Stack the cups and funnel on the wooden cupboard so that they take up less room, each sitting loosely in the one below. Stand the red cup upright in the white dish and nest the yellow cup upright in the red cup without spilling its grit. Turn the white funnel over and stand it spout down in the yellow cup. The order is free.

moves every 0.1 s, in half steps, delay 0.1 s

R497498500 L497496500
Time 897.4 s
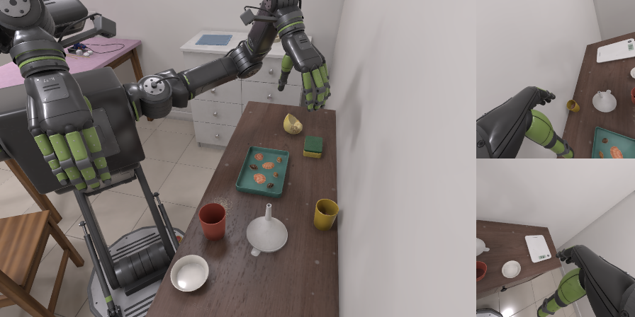C540 R438571337500600500551500414096t515488623i521606624m504606625r487607622l472604602e358533322 L531578400499600500451500587096t515512623i521394624m504394625r487393622l472396602e503583470

hold
L499498498i501500500r500511501l500502501
Li502500500m501500500r500542494l502524507
Li502500500m502500500r502563467l506554496
Lr503550448l507561468
Ll505538455
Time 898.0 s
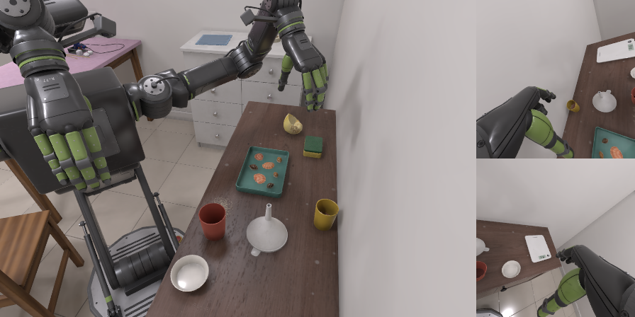C540 R438571337500600500551500414096t515488623i521606624m504606625r487607622l472604602e358533322 L531578400499600500451500587096t515512623i523395624m505394625r488438613l474424609e503583470

Ll501511465
Ll500500486
Lt500499500i500501500m500501500r500499495l500499494
L488506492500506500500t500495501i500508501m500505500
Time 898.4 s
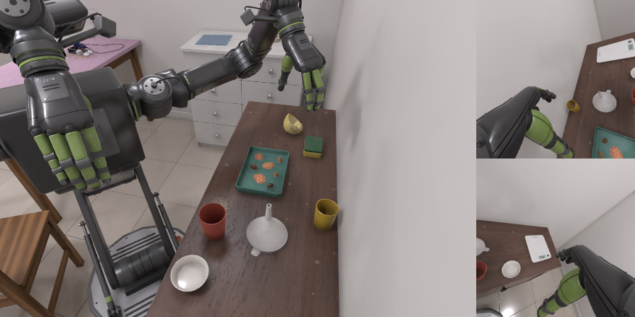C540 R438571337500600500551500414096t515488623i521606624m504606625r487607622l472604602e358533322 L531578400499600500451500587096t515512623i523395624m506394625r490460570l478462563e503583470

L473522483500514500500
L457538473500522503500t500493501m500505500r500500499
L445552465501528504500t500497501m501500500
L442560460499532506500t500491502i500504501m500504501r500500499l500499499
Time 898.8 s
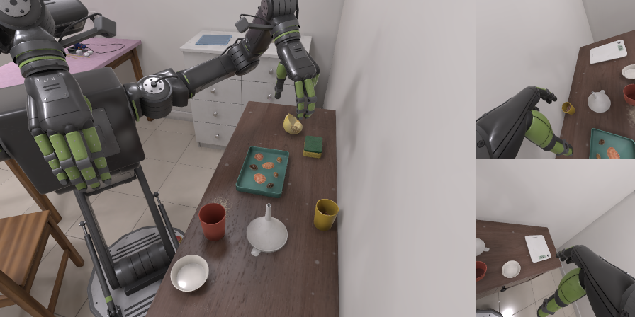C540 R438571337500600500551500414096t515488623i521606624m504606625r487607622l472604602e358533322 L526584396498600500460499591091t515506624i523402625m506399625r490459566l478461560e500582474

L439562457498536504500t500499500i501501500m500501500r500501500
L439562457498536504500t500492501i500504501m500505500r500500499
L436564456499536506500t500485501i500507501m500508500r500500497l501500497
L436564456499534506500t501480501i499510501m500510500
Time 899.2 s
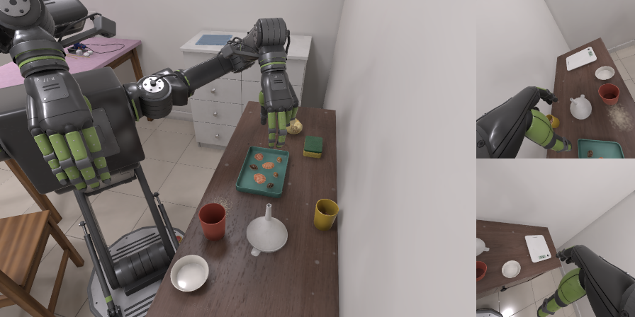C540 R438571337500600500551500414096t515488623i521606624m504606625r487607622l472604602e358533322 L512599386495600501488498599080t515499626i524406626m506403625r490460565l478460559e499582476

L436564456499534506500t500508499i500495499m500498500r500500501l500500501
L438564458501534504500t500515498l500500502
L439564457500534503500
L438564455498534504500l500500501
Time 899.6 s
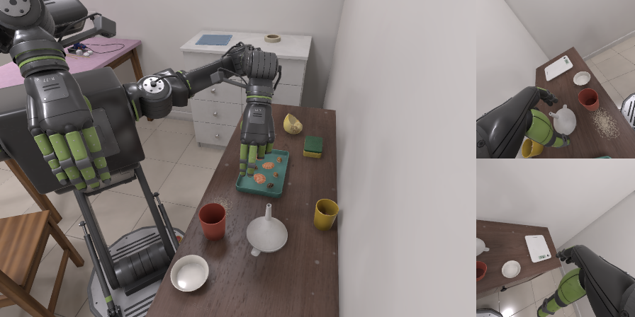C540 R438571337500600500551500414096t515488623i521606624m504606625r487607622l472604602e358533322 L500612379492600503511498599078t515498626i523405626m506405626r490460565l479461559e502584472

L436562456499534506500
L439562460499534506500t500501500
L443558461498532504500
L452546469500526503500
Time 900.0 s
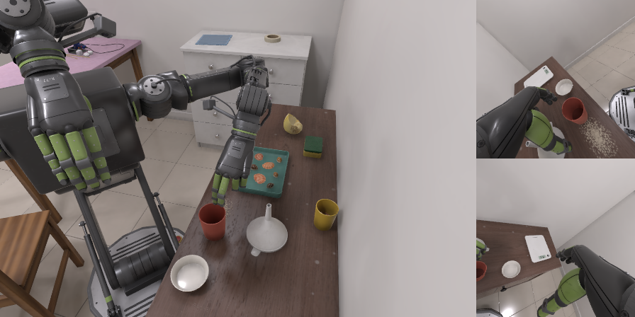C540 R439571337500600500551500414096t515488623i521606624m504606625r487607622l472604602e358533322 L485628368489599506539499592086t515504624i523403625m506403626r490460566l478461559e510593459

L464532478500518503500
L479518486500510500500
L491504495500504500500
L497498500
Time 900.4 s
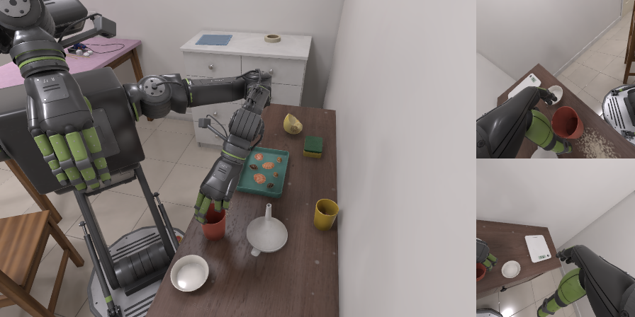C540 R439571337500600500551500414096t515488623i521606624m504606625r487607622l472604602e358533322 L478635364488599507550500587086t515504625i523403625m506403626r490460566l478461559e512597453

L498498501
hold
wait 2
L497496500
hold
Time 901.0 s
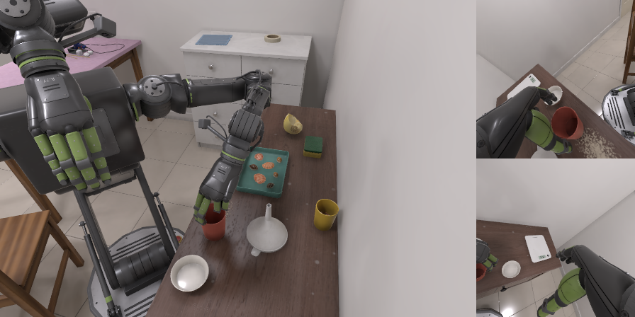C540 R439571337500600500551500414096t515488623i521606624m504606625r487607622l472604602e358533322 L478635364488599507550500586086t515504625i523403625m506403626r490460566l478461559e512597453

L496496501
hold
hold
L497514500t500499500i500501500
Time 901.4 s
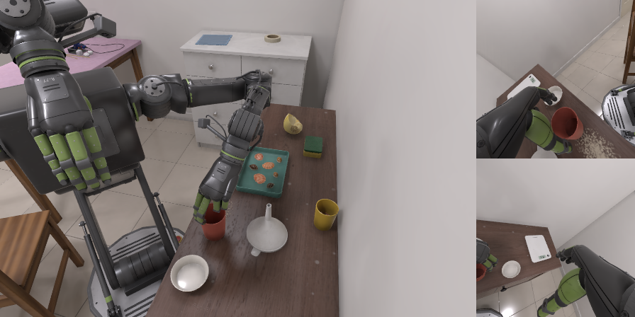C540 R439571337500600500551500414096t515488623i521606624m504606625r487607622l472604602e358533322 L478634364488599507550500586086t515504625i523403625m506403626r490460566l478461559e512597453

L497530500t500494501i500503501m500503500r500500499l501500499
L497538503t500497500i500501500m500501500r499500500l501500500
L497538503t500501500r500500501
L498532501r500500501
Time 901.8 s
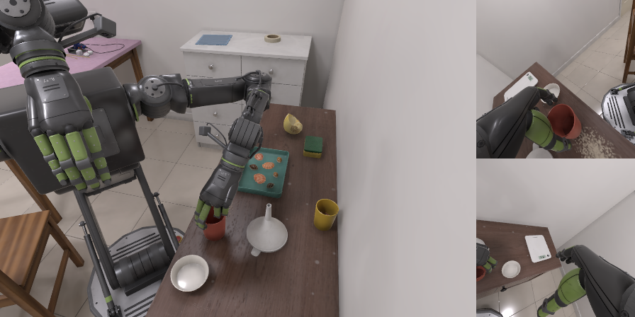C540 R439571337500600500551500414096t515488623i521606624m504606625r487607622l472604602e358533322 L478641364488599507550500586081t515500625i523405626m506404626r490460566l479461559e512598454

L498524501i500499500m500499500
L497514500
hold
hold
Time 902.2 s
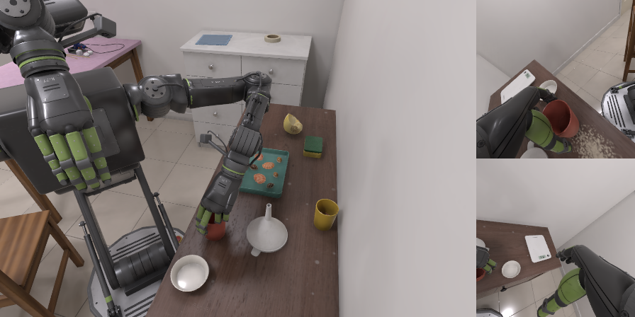C540 R439571337500600500551500414096t515488623i521606624m504606625r487607622l472604602e358533322 L478646364488599507550500586085t515503625i523403626m506403626r490460566l479461559e511599454

Lt500497500i500504500m500504500
hold
Lt500497500i500504500m500505500
Lt500497500i500504500m500505500
Lt500497500i500504500m500505500
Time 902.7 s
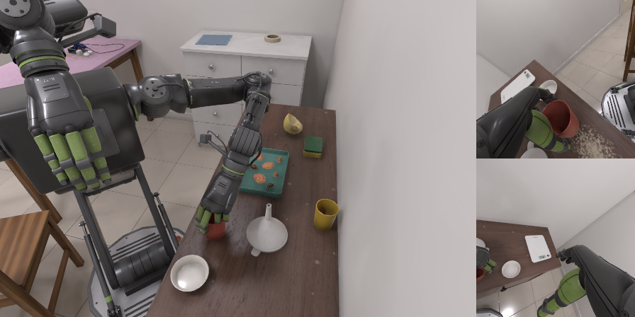C540 R439571337500600500551500414096t515488623i521606624m504606625r487607622l472604602e358533322 L478646364488599507550500586077t515500625i523408626m506408626r490460566l479461559e511599454

Lt500497500i500504500m500505500
Lt500497500i500504500m500505500
Li500504500m500505500
Lt500498500i500504500m500505500
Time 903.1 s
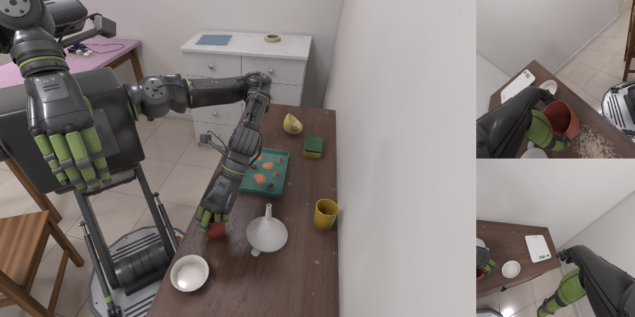C540 R439571337500600500551500414096t515488623i521606624m504606625r487607622l472604602e358533322 L478646364488599507550500586067t515496625i523414626m506415626r490460566l479461559e511599454

Lt500502500i500504500m500500499
Li500504500m500499500
Li500499500m500501500
Lt500495500i500500499m500503500r500500499
Lt500490500i500503500m500506499r500500497l500500498
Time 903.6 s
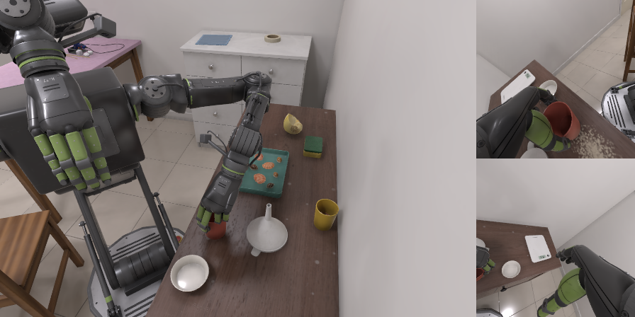C540 R439571337500600500551500414096t515488623i521606624m504606625r487607622l472604602e358533322 L478646364488599507550500586066t515497625i523416625m506417625r490460566l479461559e511599454

Lt500488500i500505500m500506499
Li500505500r500500497l501500497
Lt500489500i500507500m500507499r500500497
Lr500500497l501500498
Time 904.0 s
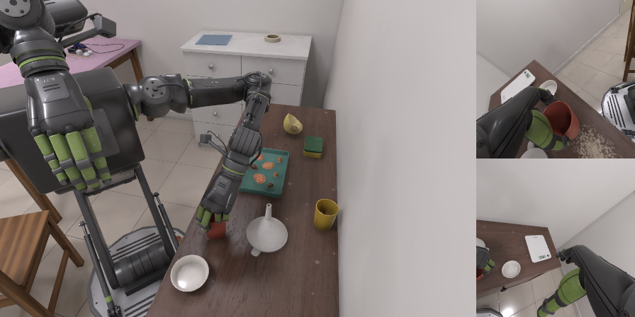C540 R439571337500600500551500414096t515488623i521606624m504606625r487607622l472604602e358533322 L478646364488599507550500586063t515495625i524417625m506417625r490460562l479461556e511599454

Lm500507499r500500497l500500498
L498494501r500500497l500500498
L497472500
L495448494t501488500i499505500r500499497l500499498
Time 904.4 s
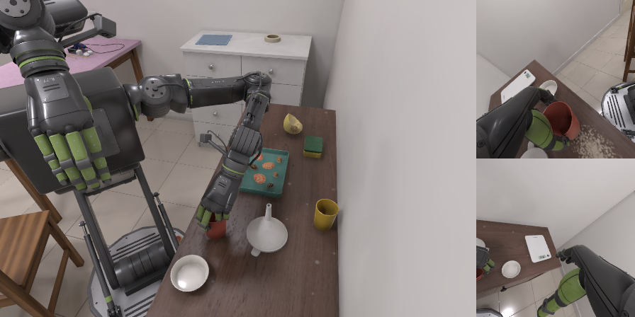C540 R439571337500600500551500414096t515488623i521606624m504606625r487607622l472604602e358533322 L478645364488599507550500586063t515496625i524417626m506418625r490460559l479460554e511599454

L485442469
L474446439e520526420
L466466414r499499499l500499499
L462488402
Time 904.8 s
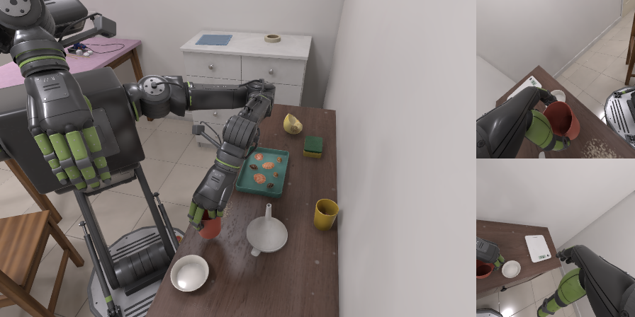C540 R438571337500600500551500414096t515488623i521606624m504606625r487607622l472604602e358533322 L473633353488599507550500586063t515496625i524417626m506418625r490459557l479459552e515603438

L459500405
L463498414r500498499l500499499
L472498437
L480498460
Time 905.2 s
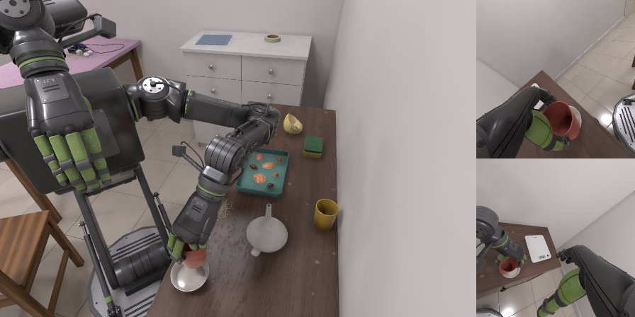C540 R439571337500600500551500414096t515488623i521606624m504606625r487607622l472604602e358533322 L467633335488599508551500586063t515495625i524417626m506418625r490458556l478458551e514608419

R497498503 L489498480
hold
hold
hold
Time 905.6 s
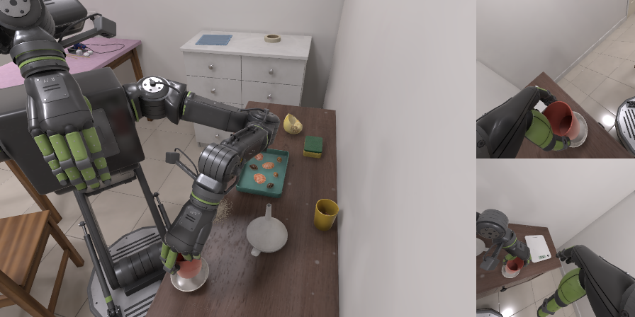C540 R439571337500600500551500414096t515488623i521606624m504606625r487607622l472604602e358533322 L465633331488599507550500586063t515495625i524417626m506418625r490457556l478458551e513609413

L498520501
L500542500
L500544500498500501500
L500536500
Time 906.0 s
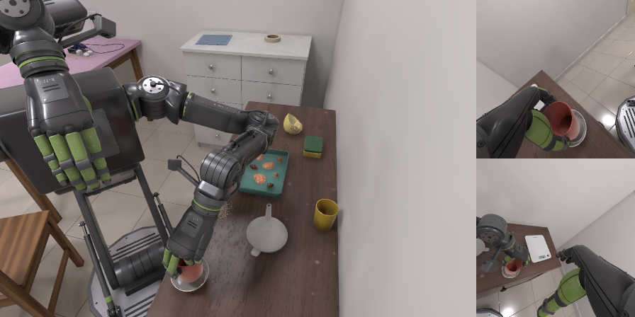C540 R439571337500600500551500414096t515488623i521606624m504606625r487607622l472604602e358533322 L465640331488599507550501586063t515495625i524417626m506418625r490457556l478458551e513612415

L498526501
L497516500t500491500i500504499m500505499
L497506500t500497500i500501500m500502500
Lt500501500i500499500m500499500
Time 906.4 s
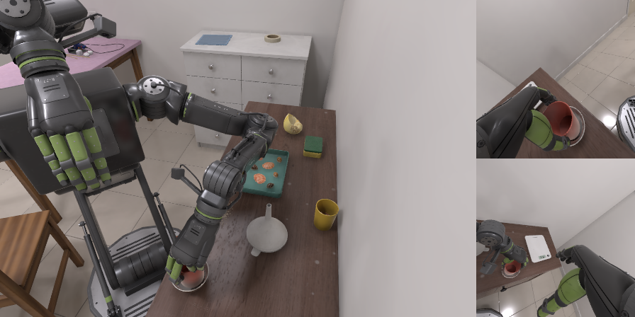C540 R439571337500600500551500414096t515488623i521606624m504606625r487607622l472604602e358533322 L466645331487599506550501586063t515496625i524417625m506418625r490457556l478458551e512614416

L498498501t500503500i500497500m500497500
Lt500505500i500495500m500495500
Lt500508500i500489500m500487500r500502504l501502503
Lt500503500m500490500r500501503l500501503
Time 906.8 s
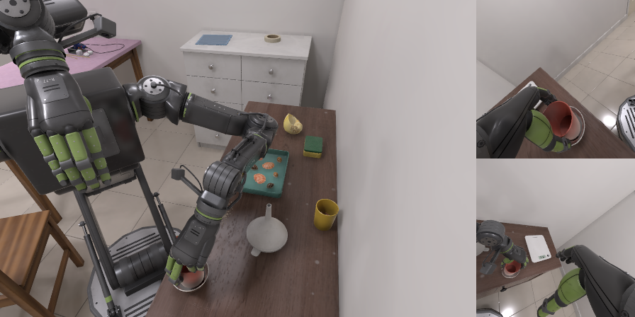C540 R439571337500600500551500414096t515488623i521606624m504606625r487607622l472604602e358533322 L466645331488599506550501586076t515502625i524410626m506411626r490458557l478458551e512614416

Lr500502507l500501504
Lt500498500r500500504l500501502
Lr500500504l501502504
Lr500500502
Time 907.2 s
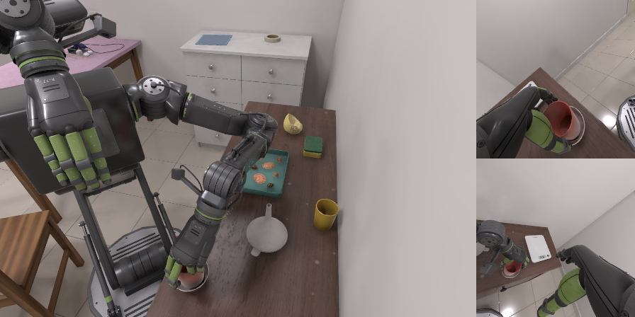C540 R439571337500600500551500414096t515488623i521606624m504606625r487607622l472604602e358533322 L466645331488599506550501586082t515502625i524405626m506405625r490459563l478460555e512614416

Lr500500502l501501503
Lr500500502
L498494501r500501501
L498474501r500501501l500500501
L505450503t500496500i500503500m500503500
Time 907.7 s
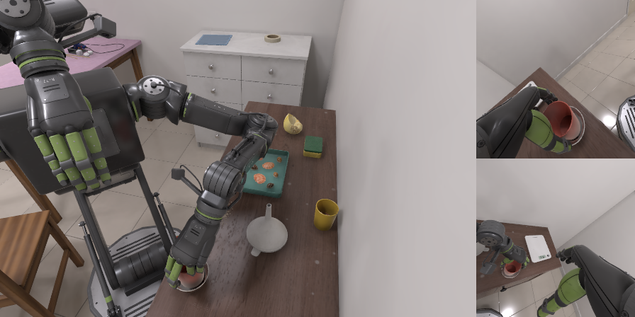C540 R439571337500600500551500414096t515488623i521606624m504606625r487607622l472604602e358533322 L466645331488599506550501586082t515502625i524405626m506405625r490459565l479461559e512614416

L527438514499498496500i500502500m500502500
L554436526498496494500i500503500m500503500
L569442534497496493500t500497500m500502500e513460548
L579448537497496493500t499501500i500499500m501500500
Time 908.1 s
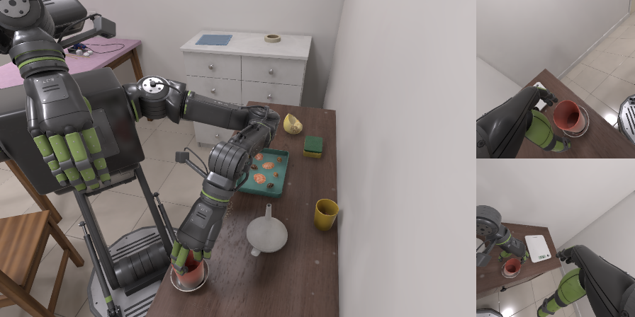C540 R438571337500600500551500414096t515488623i521606624m504606625r487607622l472604602e358533322 L472633334490599505549500587076t516498625i524407626m506407625r490460566l479461559e514609419

L583456538498496491500t499501500i500501500m501500500
L584462540497494490500i500501500m500500499
L585472542497494490500i500501500m499500500
L588480542497496490500
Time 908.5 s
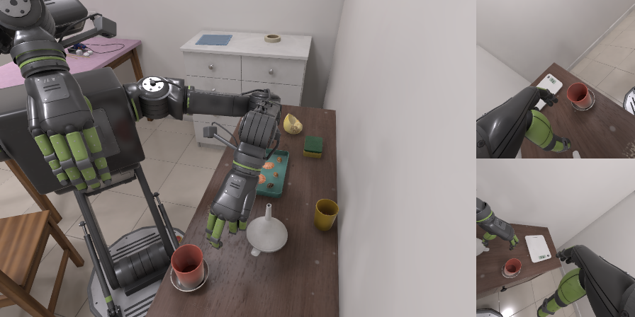C540 R439571337500600500551500414096t515488623i521606624m504606625r487607622l472604602e358533322 L491624342496600502546500589075t515498625i524408626m507408625r490460566l479461559e516602430

L588490542497496490500
L591496542497494490500
L591500542497494490500
L588504542497494490500
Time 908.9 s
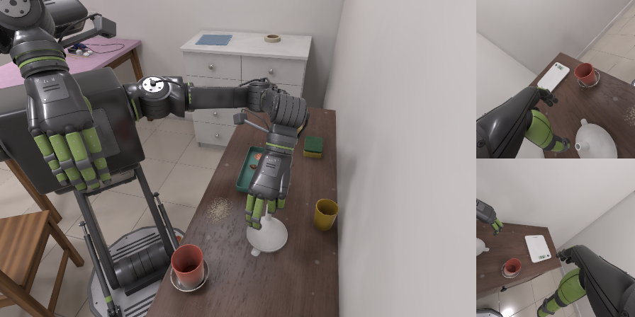C540 R439571337500600500551500414096t515488623i521606624m504606625r487607622l472604602e358533322 L511621351503600499542500591075t515499625i524408626m506408625r490460566l479461559e515599441

L585512542497496490500
L585518542497496490500
L584526540497494490500
L581532540497494490500
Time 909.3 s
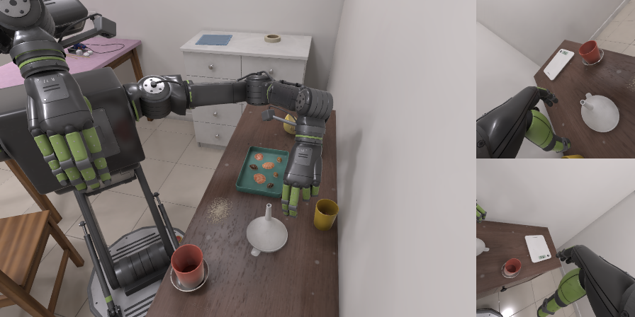C540 R439571337500600500551500414096t515488623i521606624m504606625r487607622l472604602e358533322 L534625361511599496539500592075t515499625i524408626m506408625r490460566l479461559e513597450

L577534538497496490500
L571534533497496490500
L554526526498496491500
L536516519
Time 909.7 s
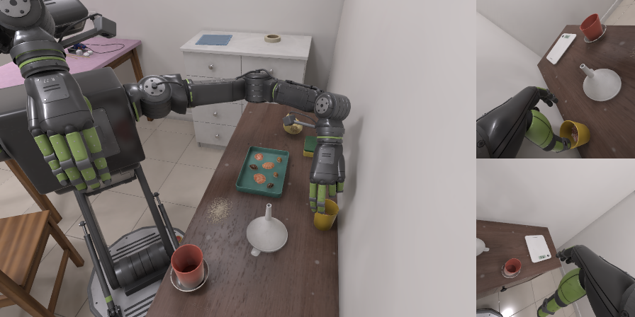C540 R439571337500600500551500414096t515488623i521606624m504606625r487607622l472604602e358533322 L550632367517598494536500593075t515499625i524408626m506408625r490460566l479461559e512597452

L515506509
L501500502499500498500
hold
hold
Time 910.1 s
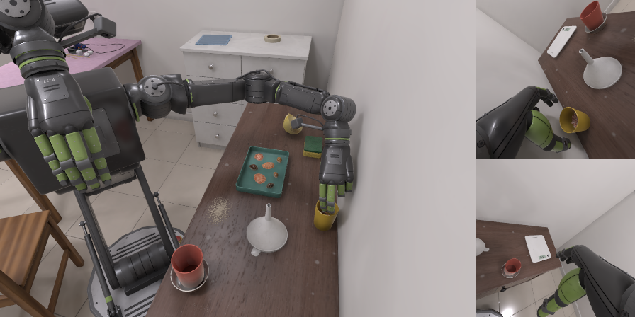C540 R439571337500600500551500414096t515488623i521606624m504606625r487607622l472604602e358533322 L555635369519598493535500594075t515499625i524408626m506408625r490460566l479461559e512598452

hold
hold
L497512500t500498500i500501500m500502500
L497526500t500493500i500503500m500504500r500500498l500499498
L497534500t500499500i500501500m500501500r499500500l500499500
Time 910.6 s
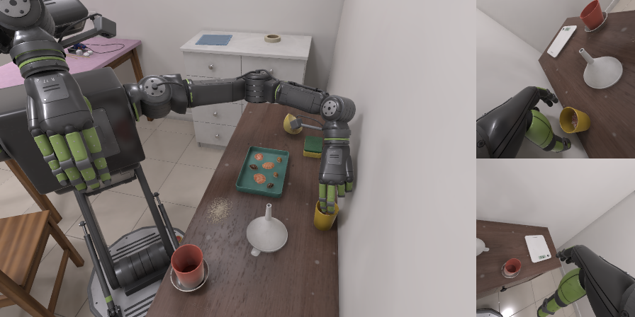C540 R439571337500600500551500414096t515488623i521606624m504606625r487607622l472604602e358533322 L555636369520598493535500594075t515498625i524408626m506408625r490460566l479461559e512598453

L499536498i500499500r500500501l500500501
L499530498r500500501
L497524500e502498499
hold
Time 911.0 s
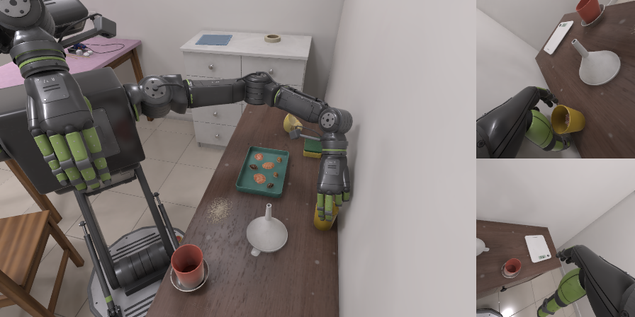C540 R439571337500600500551500414096t515488623i521606624m504606625r487607622l472604602e358533322 L555644369519598493535500594072t515497625i524409626m506409625r490460566l478461560e512599453

L498500501
hold
Lt500496500i500504500m500505500
hold
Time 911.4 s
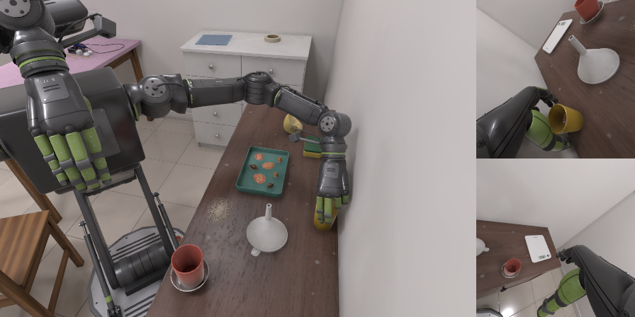C540 R439571337500600500551500414096t515488623i521606624m504606625r487607622l472604602e358533322 L555646369520598493535500594073t515497625i524409626m506409625r490460566l478461560e512598453

Li500504500m500505500
Lt500497500i500504500m500505500
Lt500497500i500504500m500505500
Lt500497500i500504500m500505500
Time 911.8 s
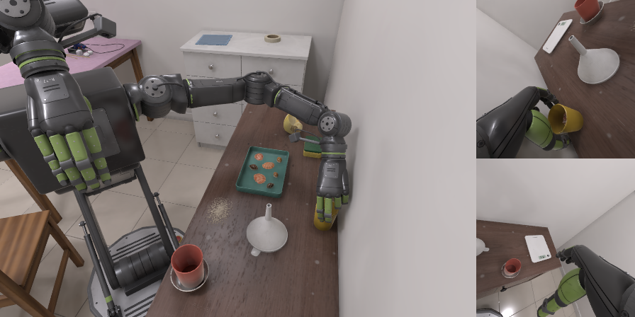C540 R439571337500600500551500414096t515488623i521606624m504606625r487607622l472604602e358533322 L555646369519598493535500594063t515493625i524414626m506415625r490460566l478461560e512598453

Lt500497500i500505500m501505500
Lt500496500i500505500m501505500
Lt500501500i500505500m500501500
Li500505500
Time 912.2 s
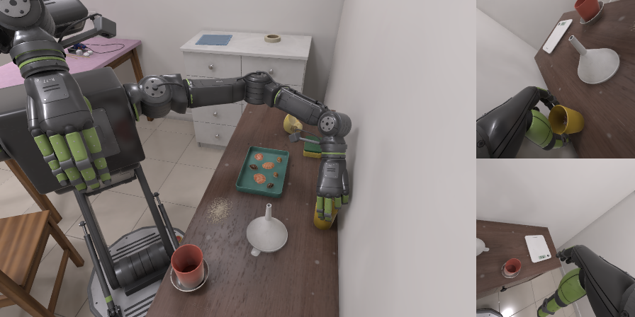C540 R439571337500600500551500414096t515488623i521606624m504606625r487607622l472604602e358533322 L555646369519598493535500594055t515490625i524420626m507420626r490460566l478461560e512598453

Lt500498500i500501500m500502500
Lt501492500i500501500m500504499r500500499l501500499
Lt501487499i499503499m500506498r500500497l501500497
Lt501487499i499505499
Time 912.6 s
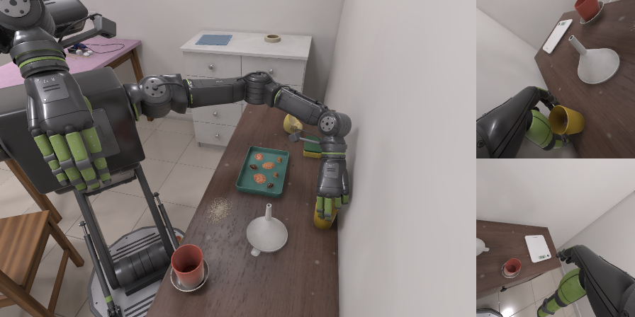C540 R439571337500600500551500414096t515488623i521606624m504606625r487607622l472604602e358533322 L555646369519598493535500594054t515490625i524421626m506422625r490460566l479461559e512598453

Lt500487499i499506499m500507499r500500497l501500497
Lt500488499r500500497l501500497
hold
Lr500500497l500500498
Ll500500498
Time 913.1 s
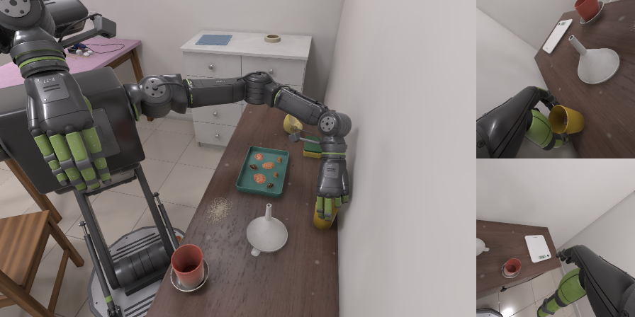C540 R439571337500600500551500414096t515488623i521606624m504606625r487607622l472604602e358533322 L555646369519598493535500594052t515489625i523421625m506422625r490460561l479461555e512598453

L497482500r500499497l500499498
L497456500
L486430496
L470414488r500499498l500499499
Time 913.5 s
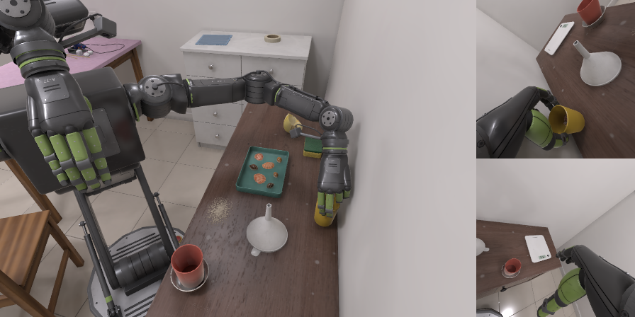C540 R439571337500600500551500414096t515488623i521606624m504606625r487607622l472604602e358533322 L555640369519598493535500594052t515489625i523421625m506422626r490459558l479460553e512598453

L451410481500502500500
L433416472500504500500
L422426468500504500500r499499499l500499499
L417428464500504500500
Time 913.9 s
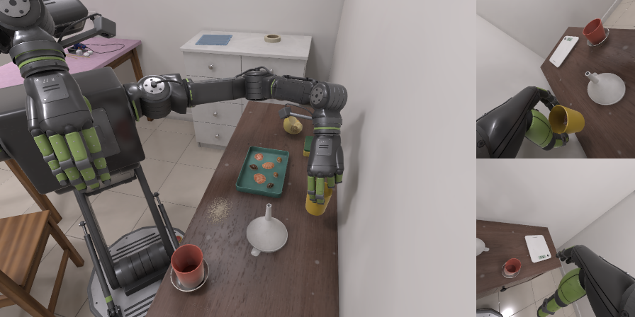C540 R439571337500600500551500414096t515488623i521606624m504606625r487607622l472604602e358533322 L541620363520598492537500593052t515489625i523421625m506422626r490459556l478459551e513595451

L414436464500506500500
L407446462498506501500
L402464459500506503500e509496467
L399478458501506502500
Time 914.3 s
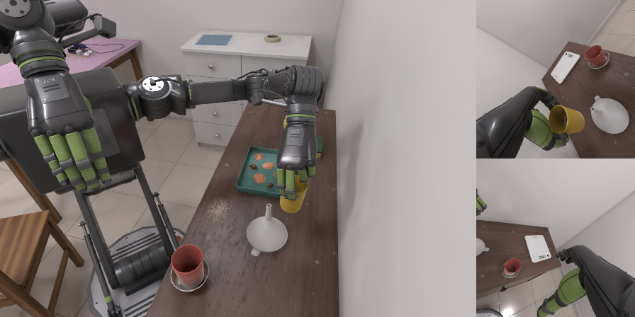C540 R439571337500600500551500414096t515488623i521606624m504606625r487607622l472604602e358533322 L521609355519598492541500591052t515489625i523421625m506422626r490458556l478458551e514595445

L395488456500506500500
L395496456498506501500
L395502456498506501500
L396508458500506500500
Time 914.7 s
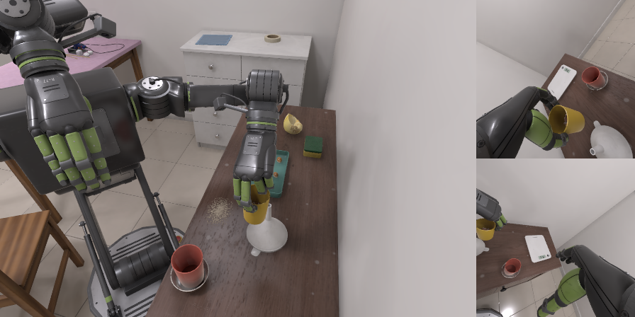C540 R439571337500600500551500414096t515488623i521606624m504606625r487607622l472604602e358533322 L499608345519598491545500590052t515489625i523421625m506422626r490458556l478458551e516597434

L399518458500506500500
L398528460498506501500
L402532461498506501500
L409532464
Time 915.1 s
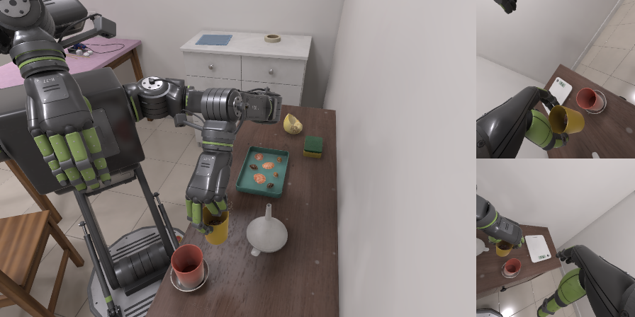C540 R439571337500600500551500414096t515488623i521606624m504606625r487607622l472604602e358533322 L480613338518598490548500588052t515489625i523421625m506422626r490458556l478458551e516599423

L426526470500504500500
L447520479
L467512488e495502478
L485502497
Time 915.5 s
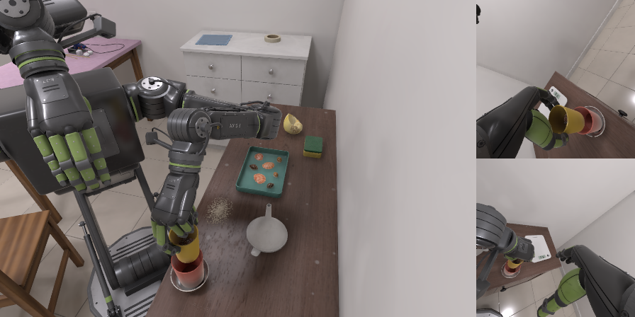C540 R439571337500600500551500414096t515488623i521606624m504606625r487607622l472604602e358533322 L466619332518598490550499587052t515489625i523421625m506422626r490458556l478458551e514602410

hold
hold
hold
hold
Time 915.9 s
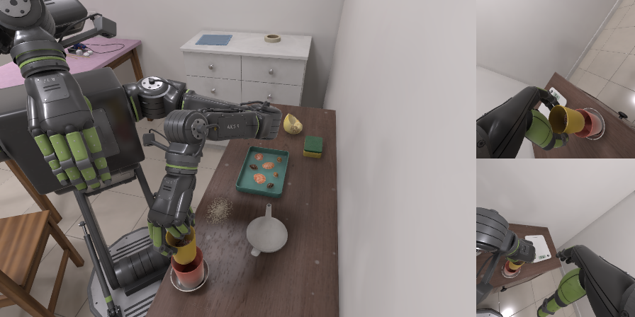C540 R439571337500600500551500414096t515488623i521606624m504606625r487607622l472604602e358533322 L465619331518598490550500587052t515489625i523421625m506422626r490458556l478458551e514602409

hold
hold
hold
hold
